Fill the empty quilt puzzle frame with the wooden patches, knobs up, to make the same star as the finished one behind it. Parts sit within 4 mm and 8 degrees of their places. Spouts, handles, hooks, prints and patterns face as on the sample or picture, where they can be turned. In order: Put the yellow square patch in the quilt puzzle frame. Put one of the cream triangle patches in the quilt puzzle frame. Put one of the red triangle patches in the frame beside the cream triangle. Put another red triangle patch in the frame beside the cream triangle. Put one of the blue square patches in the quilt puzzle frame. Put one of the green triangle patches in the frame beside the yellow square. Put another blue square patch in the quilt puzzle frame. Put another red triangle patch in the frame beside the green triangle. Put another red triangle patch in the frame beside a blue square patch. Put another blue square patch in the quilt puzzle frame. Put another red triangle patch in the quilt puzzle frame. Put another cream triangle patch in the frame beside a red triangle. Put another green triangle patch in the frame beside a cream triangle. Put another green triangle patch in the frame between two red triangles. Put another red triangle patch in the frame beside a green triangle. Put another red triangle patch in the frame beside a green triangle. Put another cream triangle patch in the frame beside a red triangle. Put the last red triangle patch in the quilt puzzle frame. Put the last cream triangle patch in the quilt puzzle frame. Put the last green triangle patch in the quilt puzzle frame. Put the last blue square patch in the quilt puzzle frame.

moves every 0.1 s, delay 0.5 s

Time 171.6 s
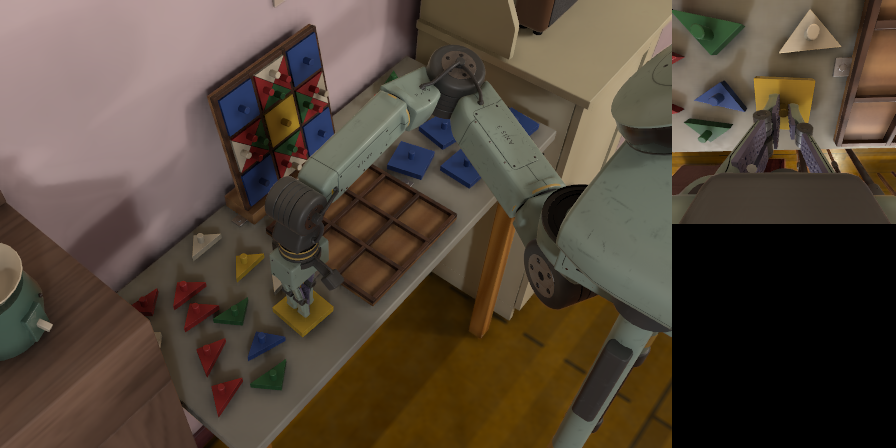C552 R479771426499600500567500574010e544709492

R532500560501498499500
R530500557
R526501549
R518505535
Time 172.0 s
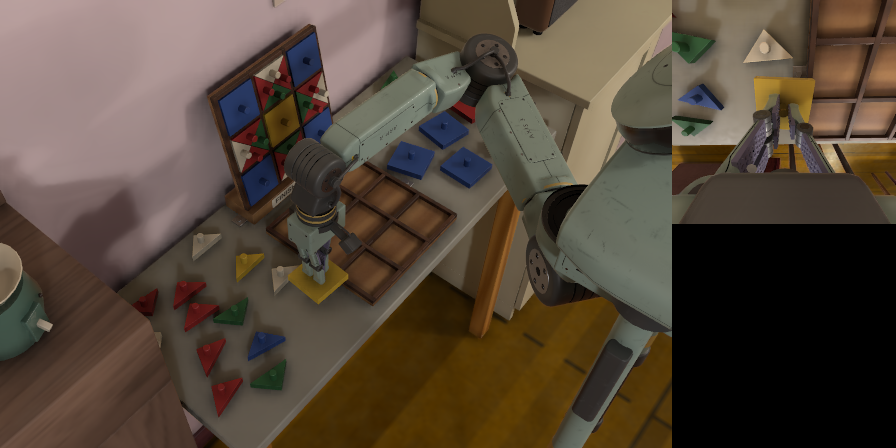C552 R488767444499600500567501575010e564711499

R511510521
R505511509
R501510502500499500500
hold
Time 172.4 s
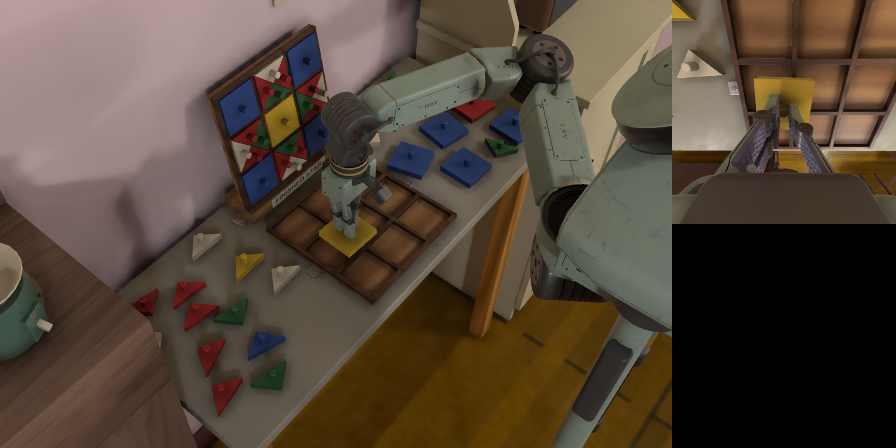C552 R501767467500600500565500576010e587715502

hold
hold
R500500500
R500502500500498500500
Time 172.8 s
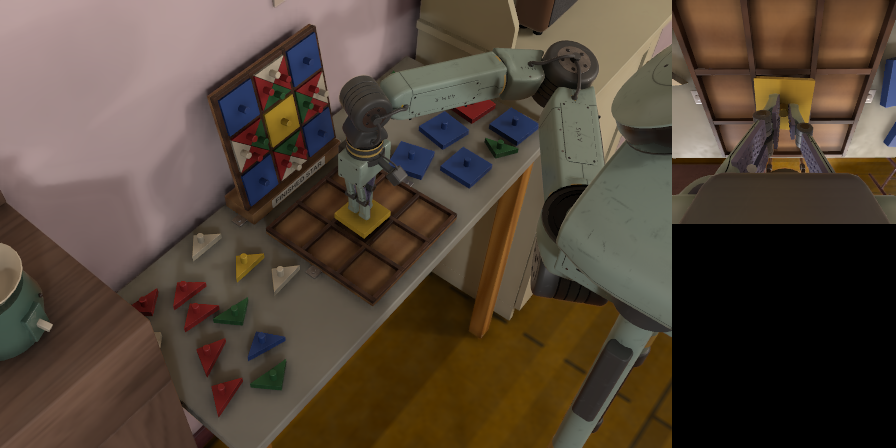C552 R505770475500600500565500576010e591718502

R500503499500497500500
R499504499500497500500
R499504500
R500504500
R500505500
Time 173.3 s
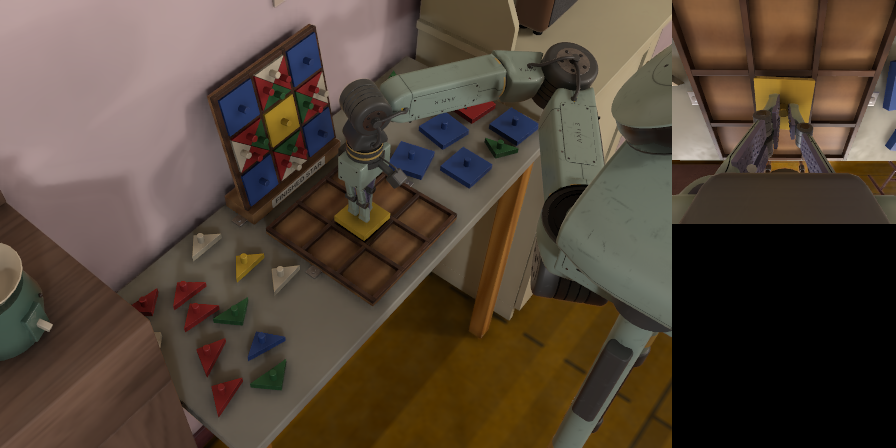C552 R505771475500600500564500577010e591719502

R500504500
R500504500
hold
hold
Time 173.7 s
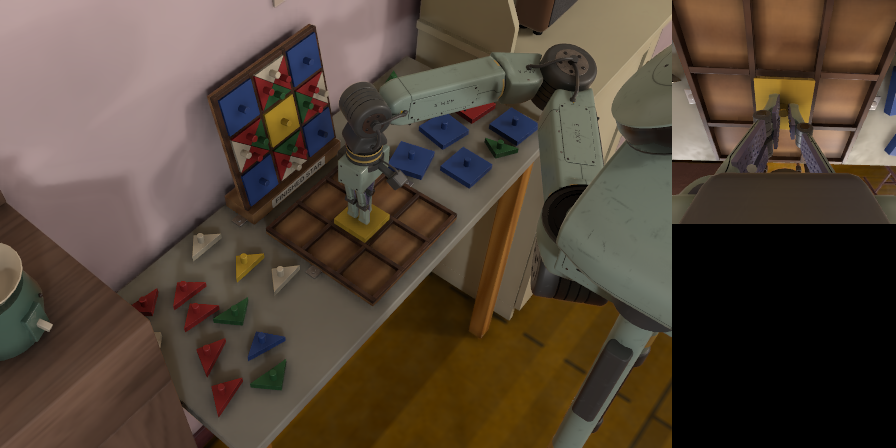C552 R505773475500600500562500579010e591720502

hold
R500501500500500500510
R500501500500500500508
hold
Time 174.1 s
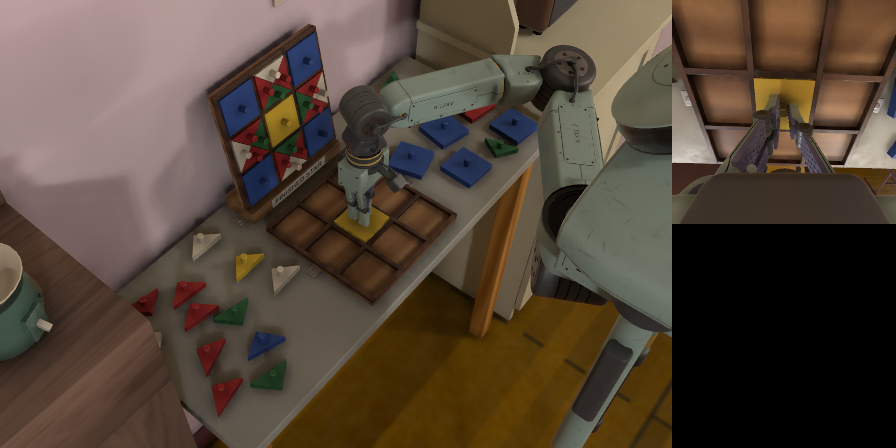C552 R505775475500600500562500579010e591720503

hold
hold
hold
R500495500
R500491500
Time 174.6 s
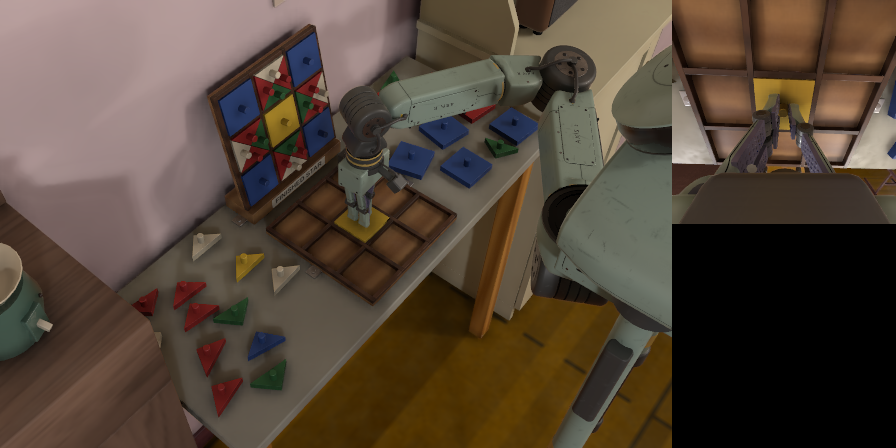C552 R505775475500600500562500579018e591720503

R499485500
R496484499500500500512
R487488497
R476495494501501501500
R461499490
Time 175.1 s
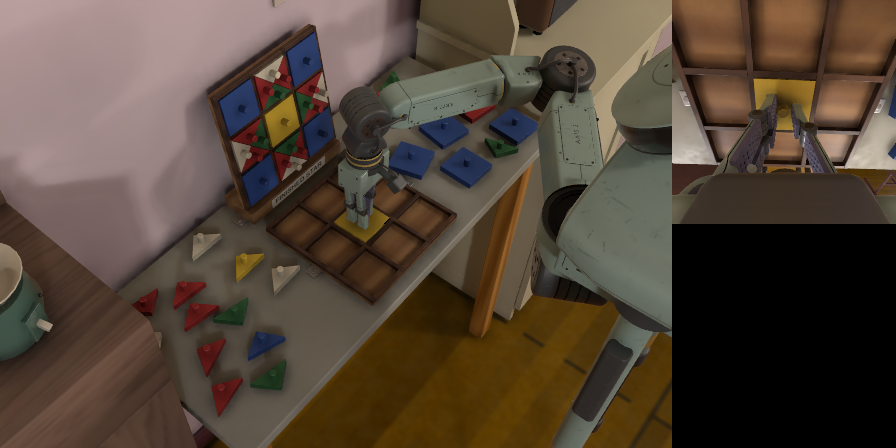C552 R505774475500600500562500579018e591720502

R450500487501501501500
R440500486501501501500
R437500488501502502500
R435500489
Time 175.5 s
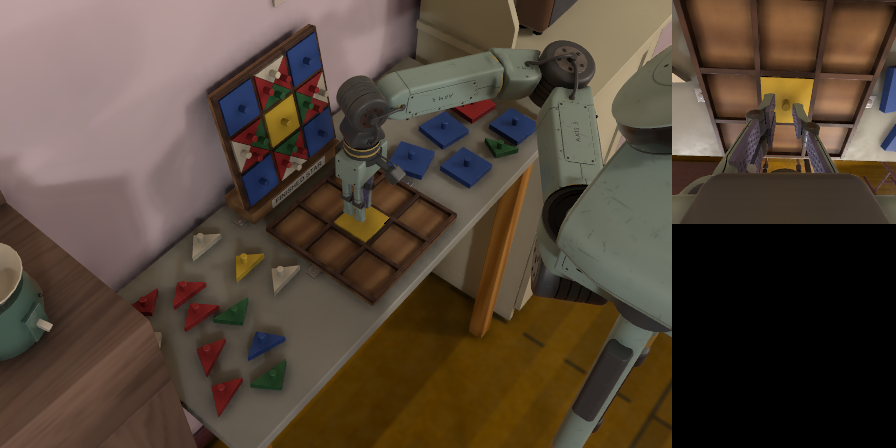C552 R502769474500600500562500579029e586717502

R432500491501501502500
R430500493501501502500
R430500495501502502500
R434500496501502502500
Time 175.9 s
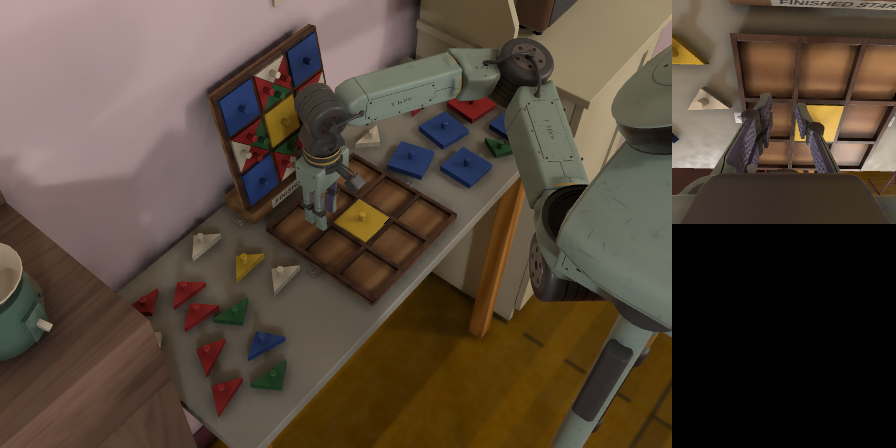C552 R480768469499600501563500578030e562715500

R441501497502501502500
R458503499
R475504500501500502500
R490506501
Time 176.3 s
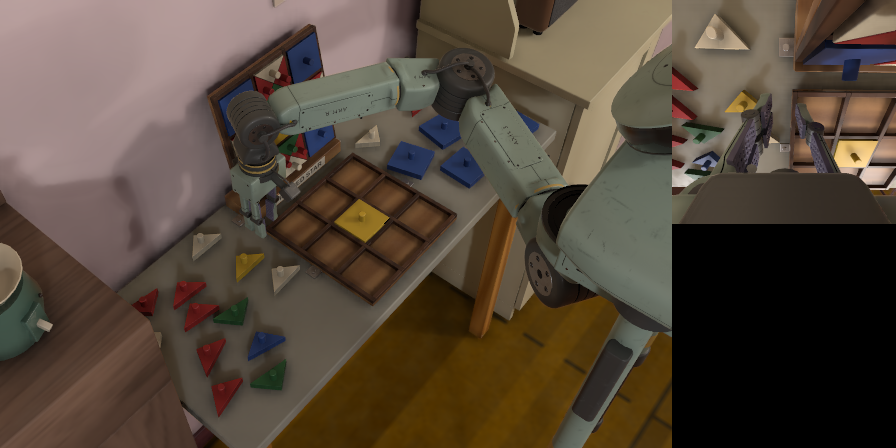C552 R452768466498600502565500576030e537715490

R497506501
hold
hold
hold
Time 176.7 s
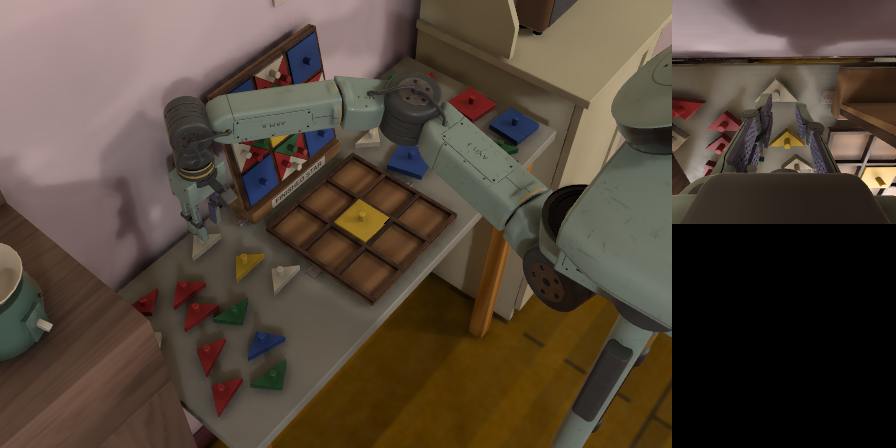C552 R431769464497600504566499575030e522717479

R500507499
R500513498
R500516498
R500512499500500500470
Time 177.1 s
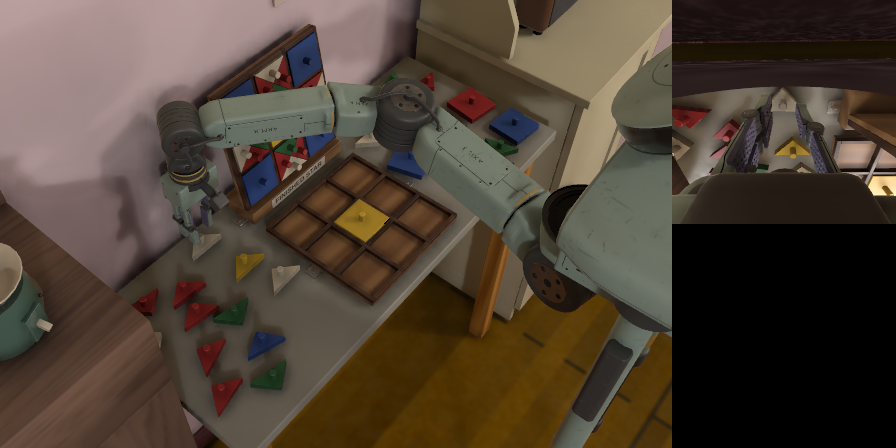C552 R430771464496600504566500575030e521718479

R500507500
hold
hold
hold
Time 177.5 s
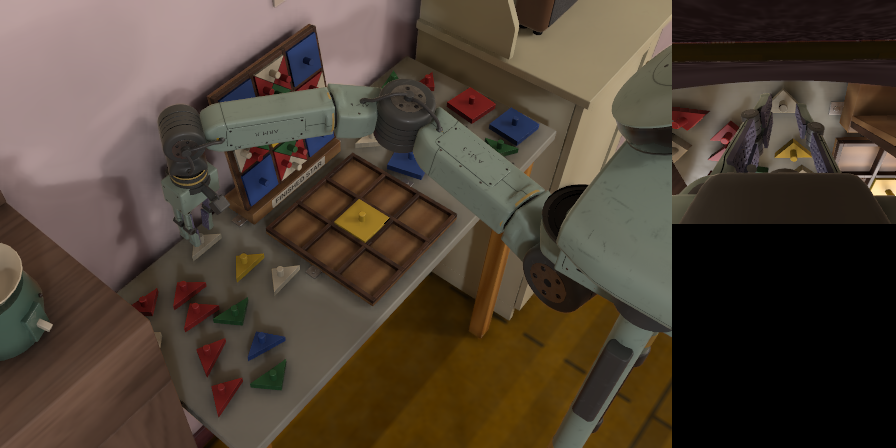C552 R430774464495600504566500575030e521719479

hold
hold
hold
R500499500
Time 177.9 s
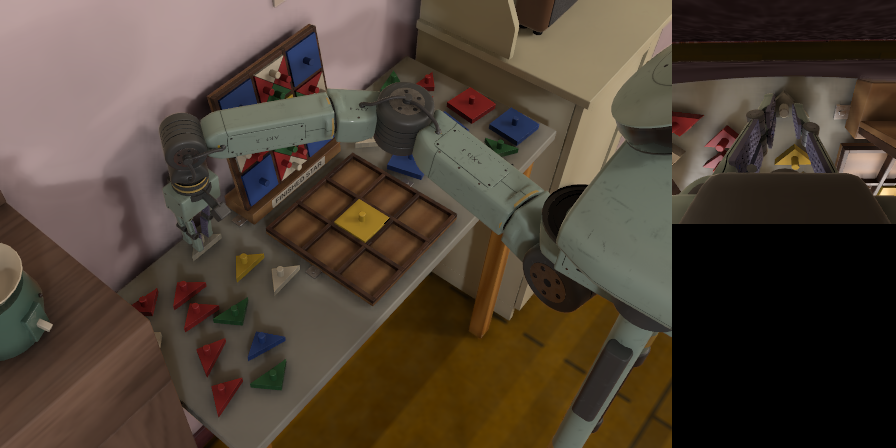C552 R430777464495600504566500575014e521720479

R500495500
R501488500
R507478500
R516471499
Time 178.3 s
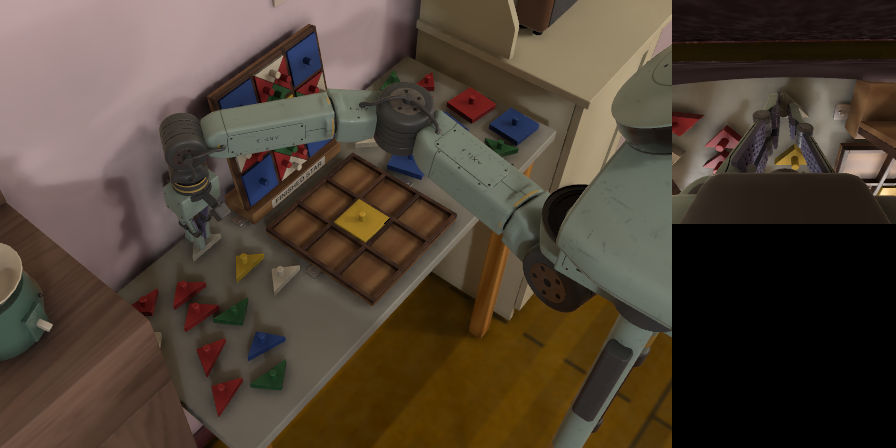C552 R430777464495600504566500575010e521720479

R534475498
R552486497
R566495497
R573499496
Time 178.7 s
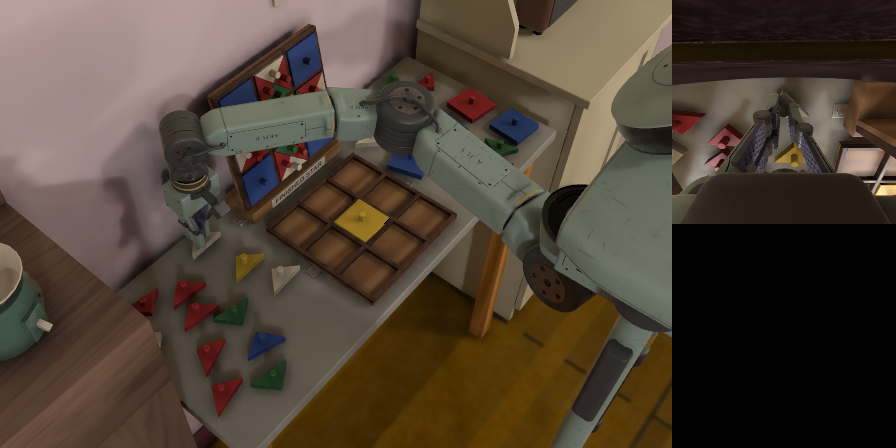C552 R430773464495600504566500575010e522718480

R574500495499499498500
R576501495
R576501495
R577501495
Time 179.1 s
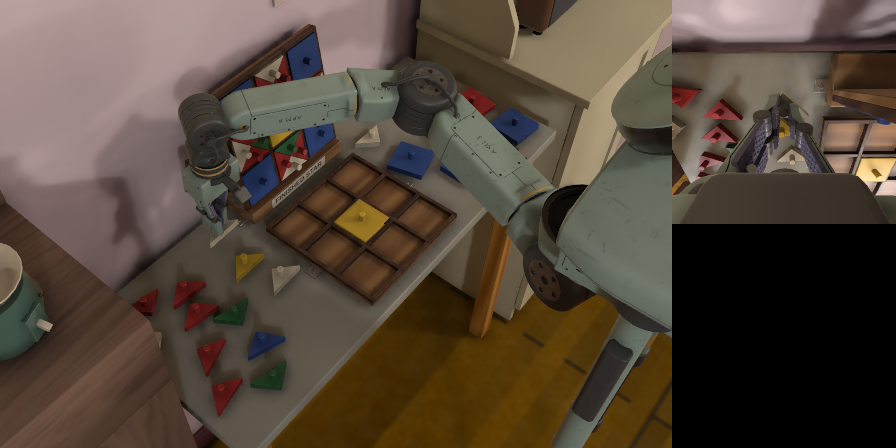C552 R446765463494600505566500575010e539713490

R576500495
R574501495
R571501496499499498500
R566502496
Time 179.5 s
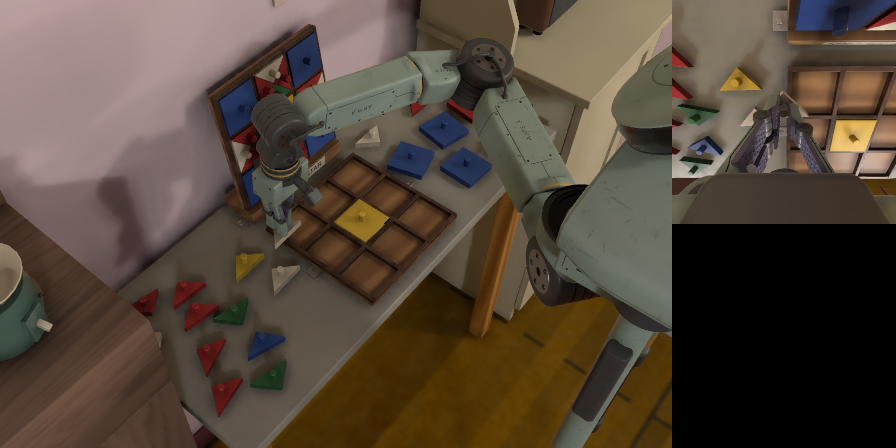C552 R476765461495600504565500576010e564711499

R549507497
R531513498
R515515499
R505513499
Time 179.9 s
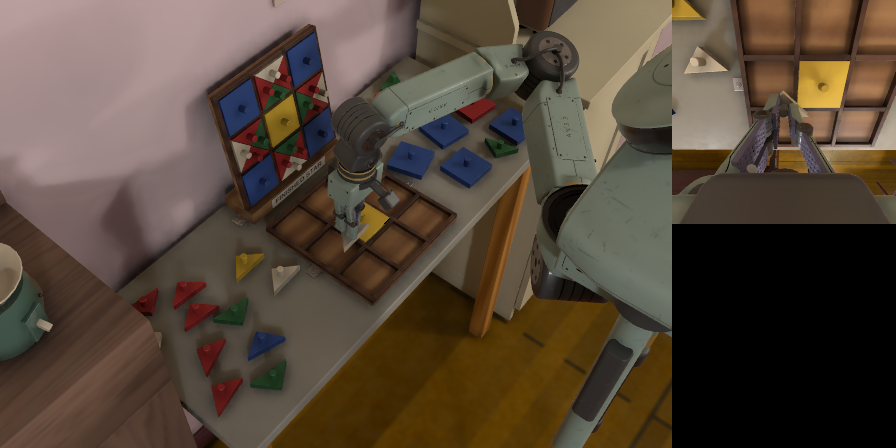C552 R507765459495600504565500576010e592713501

R501508500
hold
R500500500
hold
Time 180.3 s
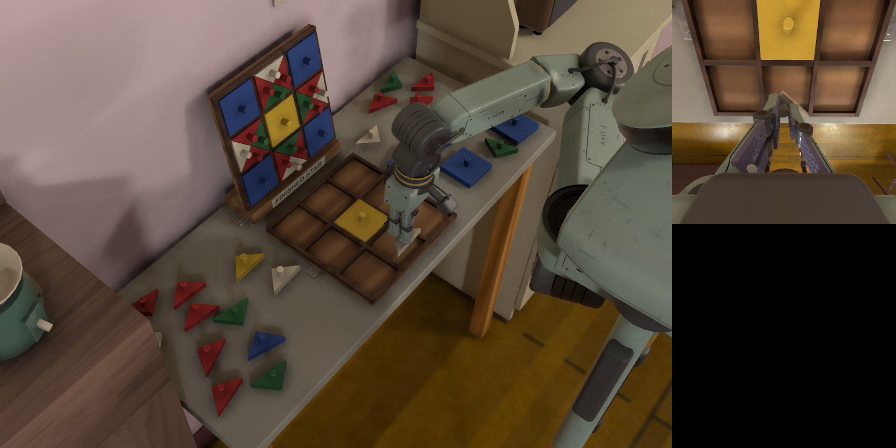C552 R525768458496600504564500577010e607718499

hold
R500501500501503502500
R501503500503505504500
R501504500503504504500
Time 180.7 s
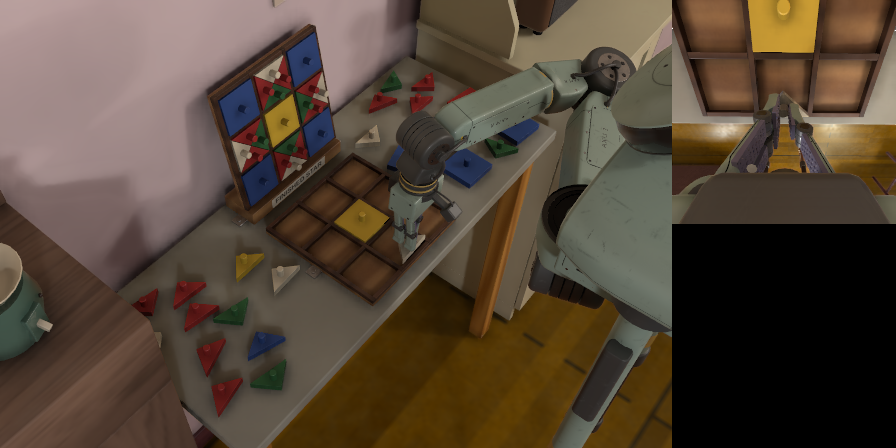C552 R525771458496600503564500577010e607719499

R500505500
R500505500
R500506500
R500505500
R500505500
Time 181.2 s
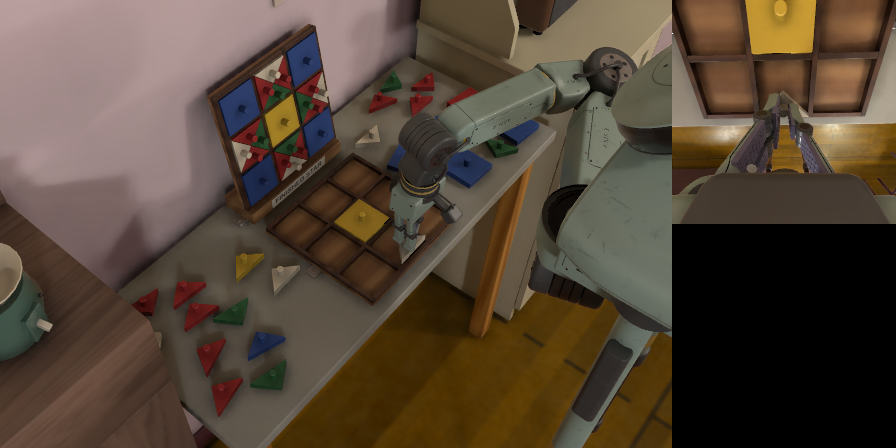C552 R526772458493600506568500574010e609719499

hold
hold
R500500500
hold
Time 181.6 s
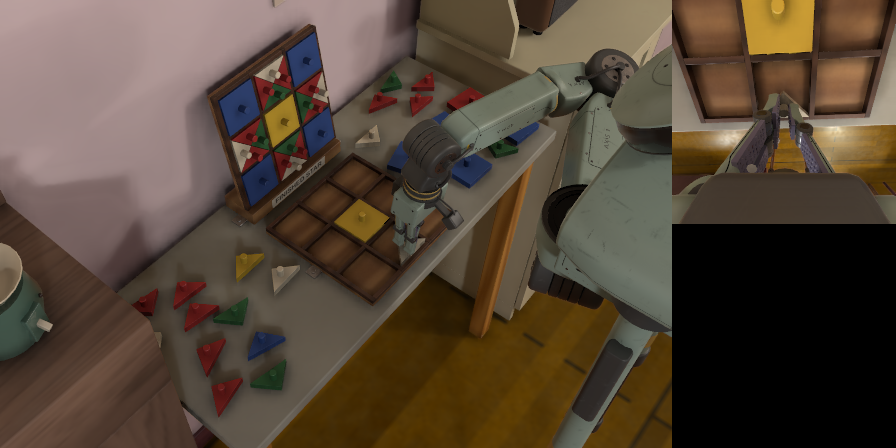C552 R526774458492599507568500573010e609720499

hold
hold
R500500500500500500510
R500500500500500500508
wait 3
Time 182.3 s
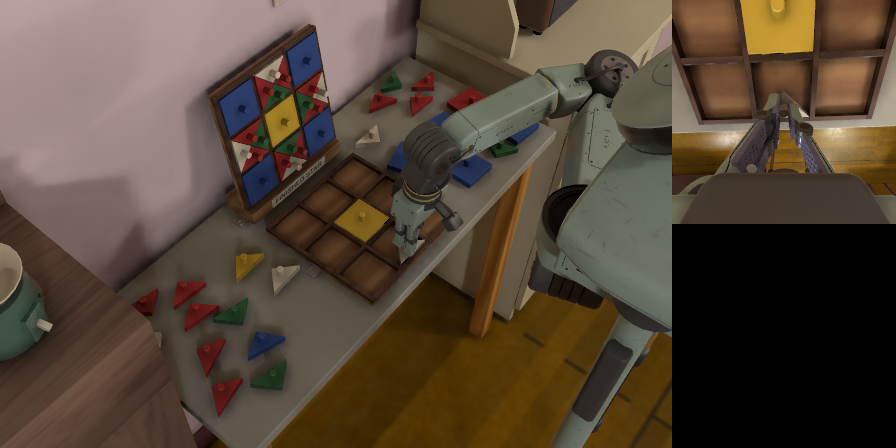C552 R525774458492599507568500573010e609720499

hold
R501496500
R501491499
R499486498
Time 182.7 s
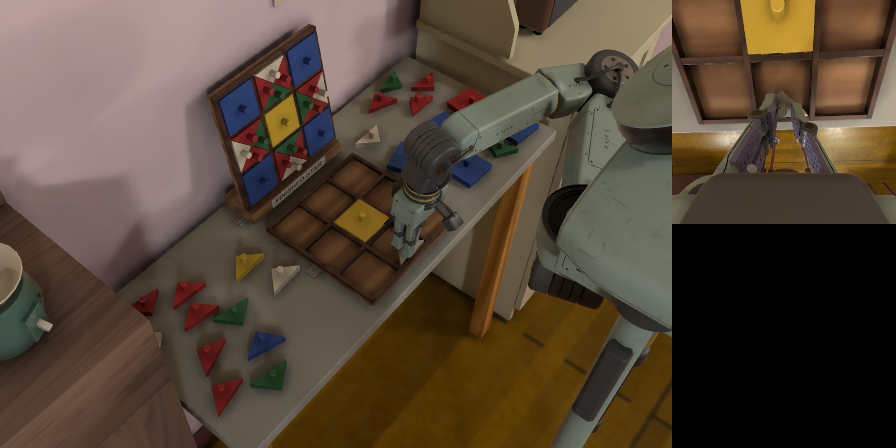C552 R525774458492599507568500573018e609720499

R495485495500500500512
R484490485500501499500
R471496474499502499500
R457500462499502499500
R449500455498502499500
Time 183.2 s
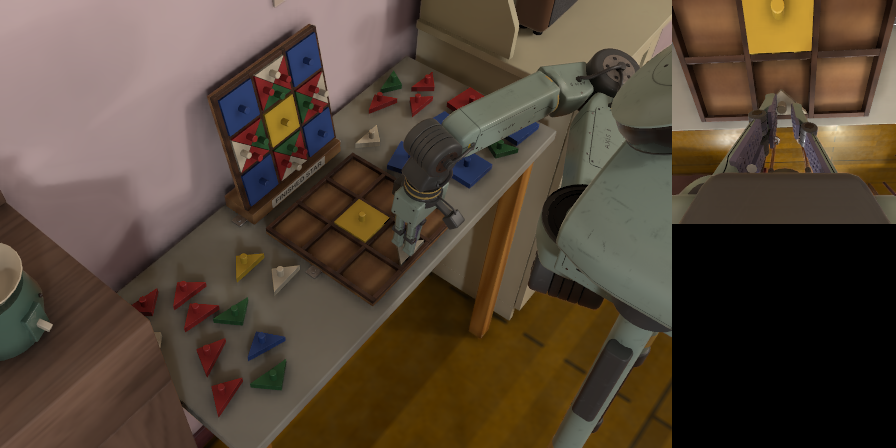C552 R526771458492599507568501573018e609718499

R445500451498503499500
R443500450498503499500
R444500450498503499500
R444500449498503500500
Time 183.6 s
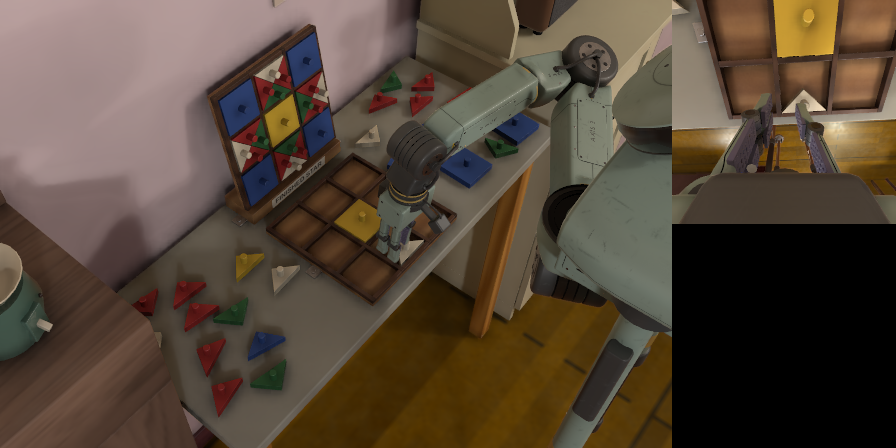C552 R515768448493600506569500572030e589711501

R443500449498503500500
R443500450498503500500
R443499450498503500500
R443499450498503500500
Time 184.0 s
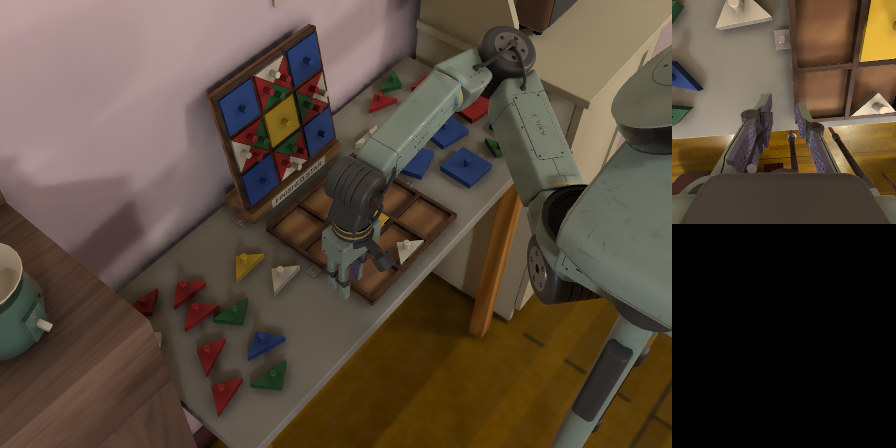C552 R492769428496600504572500569030e553705494

R445500452498502500500
R451501457498502500500
R463503468499502500500
R477504481
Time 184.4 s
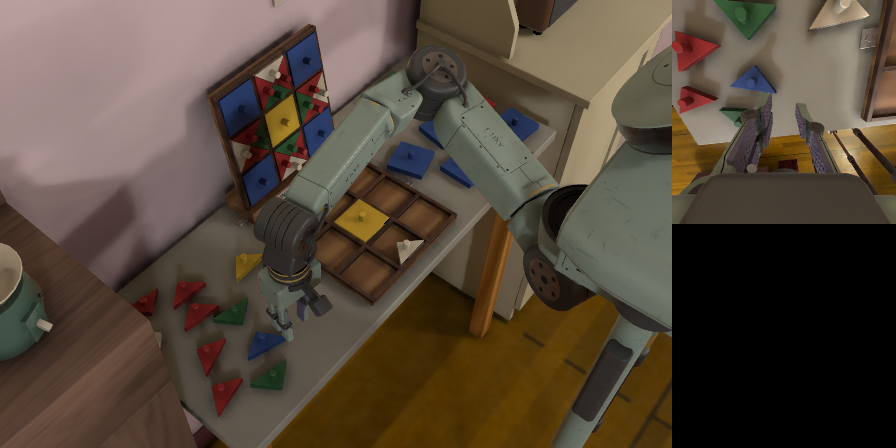C552 R469768407498600502575500566030e526704478

R489506492
R495506498
R499505501
R500502501
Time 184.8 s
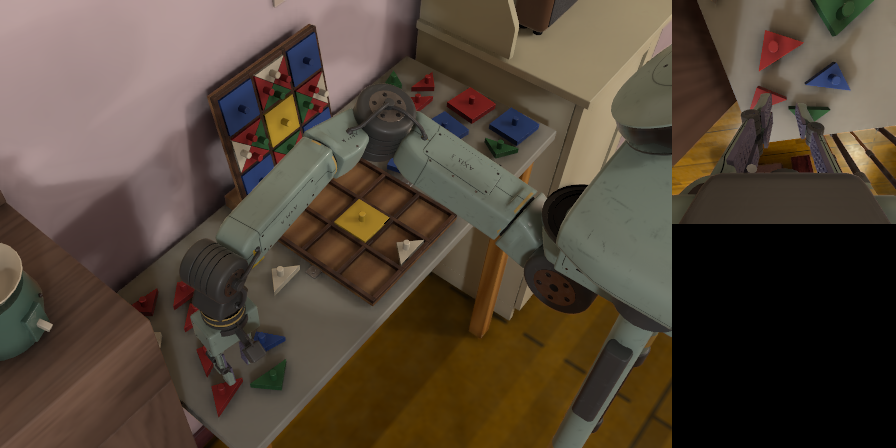C552 R450769390500600501577499563030e508707459

hold
hold
R500507499
R501513499
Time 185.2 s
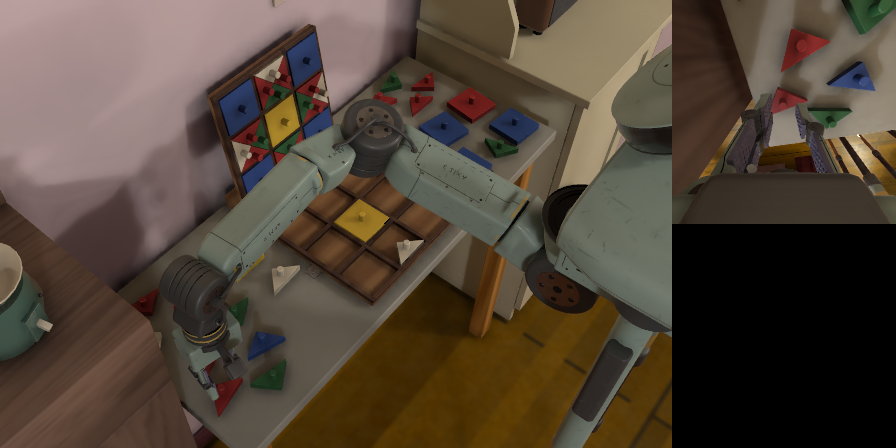C552 R447771388500600500578500563030e506709456

R501516499
R500512500500500500470
hold
R500502500
hold
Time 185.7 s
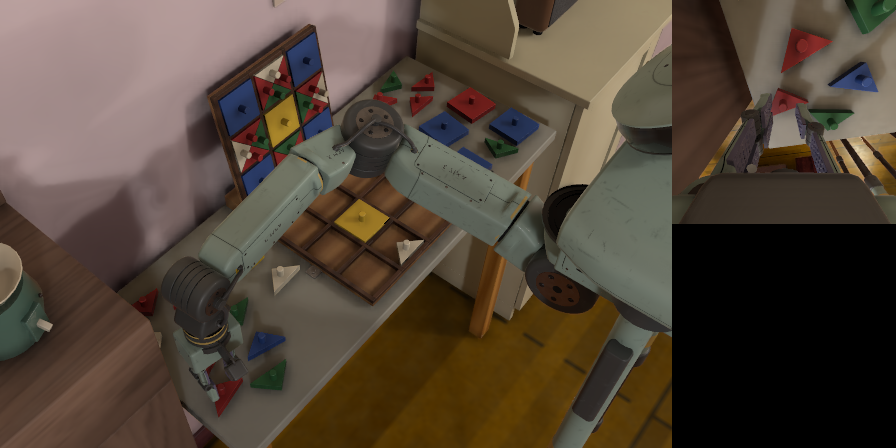C552 R447774387499600500578500563030e506710456

hold
hold
hold
hold
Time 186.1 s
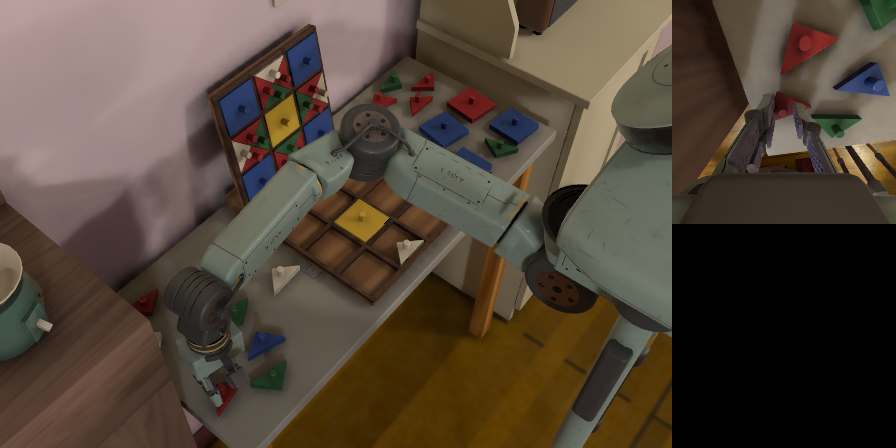C552 R447777387499600501578500563017e505712457

R500499500
R500496500
R500490500500501500500
R503480503500503500500
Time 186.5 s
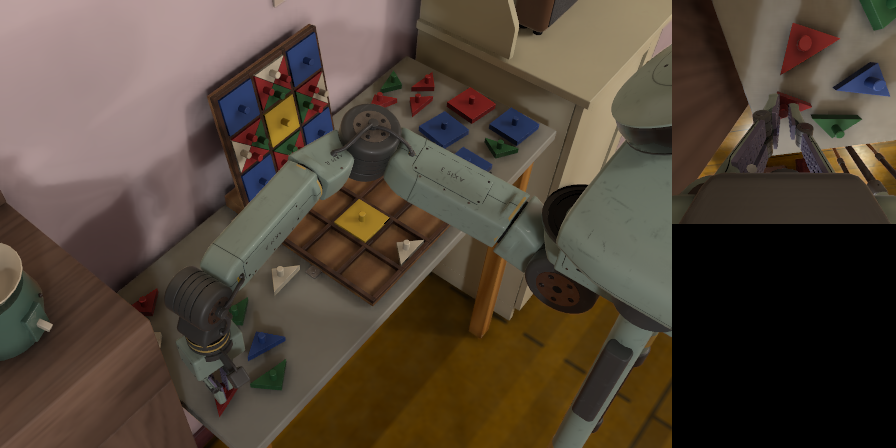C552 R447777387499600500578500563010e506712457

R508472508500506500500
R520475519500514500500
R531483531500522499500
R541492542500529499500e538490544
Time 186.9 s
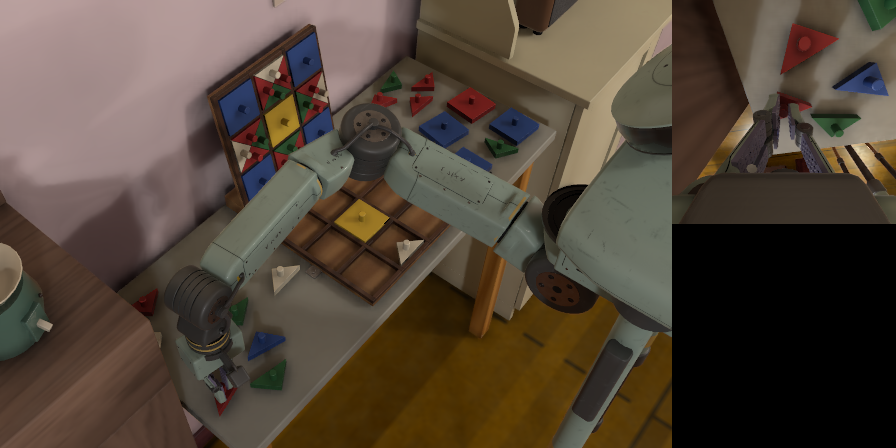C552 R447775387499600501578500563010e506711457

R547497547499533499500e542501548
R550500550500536499500e550501549
R550501550500536499500
R549501549500536499500e556504539
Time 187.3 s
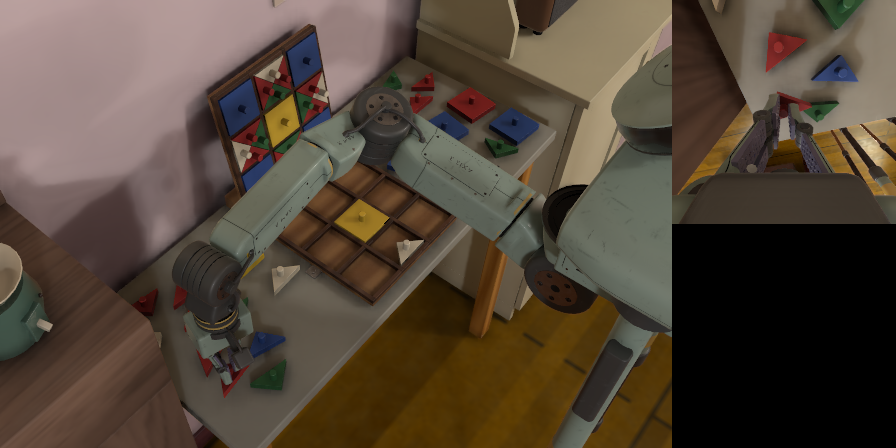C552 R455766394499600501588501547010e513704464

R550501549500536499500e560509537
R549501549500536499500e565505531
R550500550500536499500
R550500549500536499500
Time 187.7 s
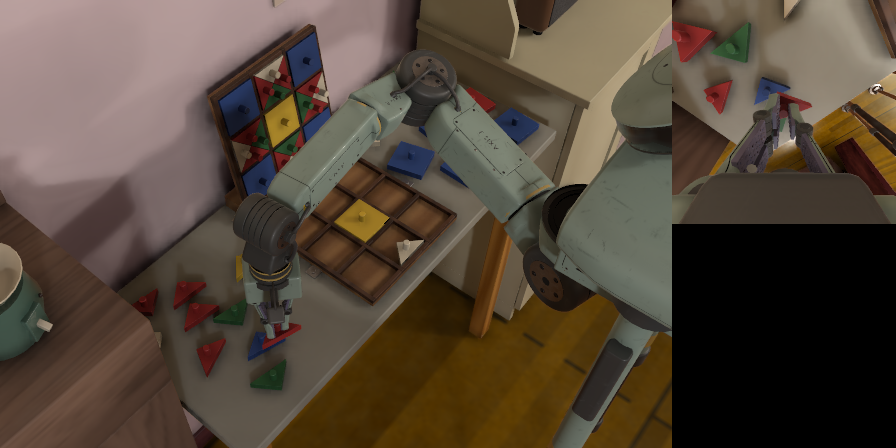C552 R474765414499600500600501501010e533703483

R549501548500535498500
R546501546500533498500
R540501540500529499500
R528507528500521500500
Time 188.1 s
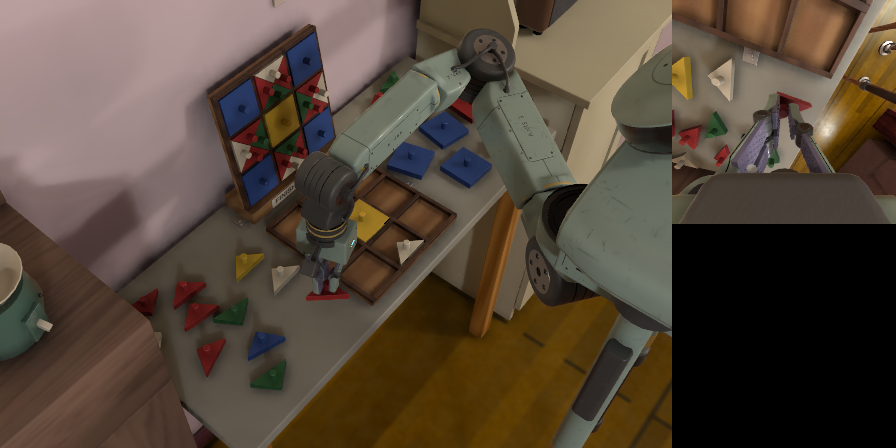C552 R494765434499600500588501452010e561705497

R517513517500513499500
R508514508501506499500
R503511503
R500506501
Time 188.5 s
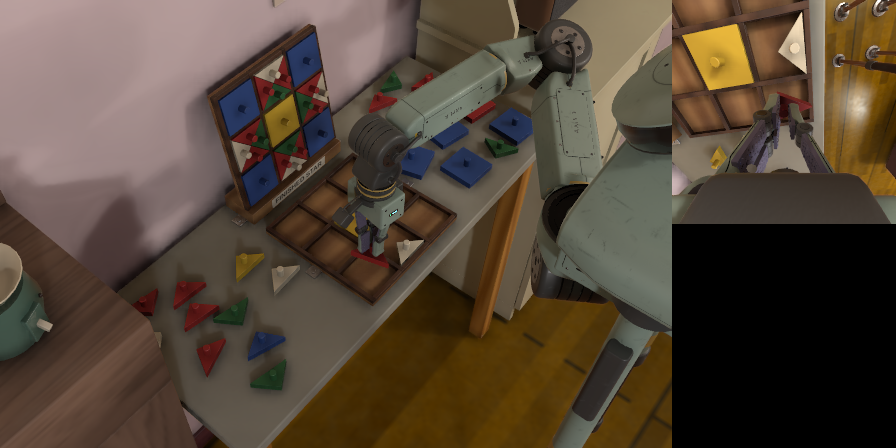C552 R513765453500600500557500418010e591705499

hold
hold
hold
R500500499
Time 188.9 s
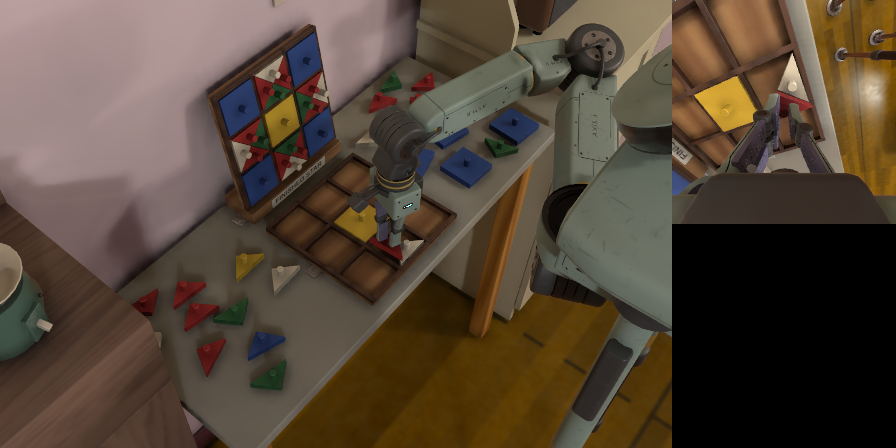C552 R518770457500600501547501412010e598706498

R499500499499503500500
R498500498499506500500
R498501499
R500502499
R500503500
R500504500
